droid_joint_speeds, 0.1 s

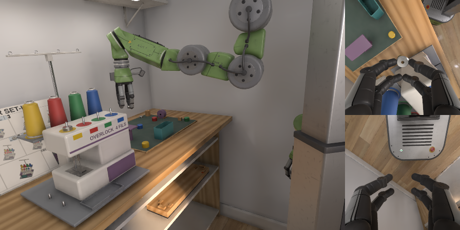R joints -28 -52 51 68 22 -79 -40, 229 -118 650, 0 0 -100, 0 100 0, 40, tips 18 -28 146, 18 28 147, -18 28 147, -18 -28 147. L joints 59 4 88 21 58 -146 14, 325 608 1034, 0 2 -100, -97 -25 -1, 23, tips 18 20 146, 18 -20 146, -18 -7 142, -18 8 142. Torso joints 741. Base. Camera -594 520 1236, 96 -10 -27, -13 -99 -7

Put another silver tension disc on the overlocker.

[0.00, 0.01, -0.01, 0.00, 0.00, 0.01, -0.01, 0.68, 0.000, 0.000, 0.000, 0.000, 0.000, 0.000, 0.000, 0.000, 0.000, 0.000, 0.000, 0.000, 0.36, 0.31, 0.01, -0.15, 0.37, -0.37, -0.73, 0.93, 0.000, 0.000, 0.000, 0.000, 0.000, 0.000, 0.000, 0.000, 0.000, 0.000, 0.000, 0.000, 0.004, 0.000, 0.000, 0.00]
